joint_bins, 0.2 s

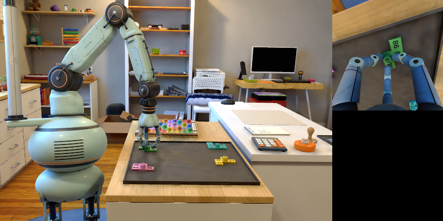R joints 120 40 125 25 22 -81, -241 -338 756, 0 1 -100, 46 -89 -1, 26, tips 0 -21 146, 17 10 146, -19 11 146. Torso joints 190. Base. Camera -1521 -6 1197, 93 -30 -21, -30 -95 2

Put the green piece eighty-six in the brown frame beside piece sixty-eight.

128 130 128 131 126 125 35 128 130 128 126 127 128 129 127 129 128 128 128 128
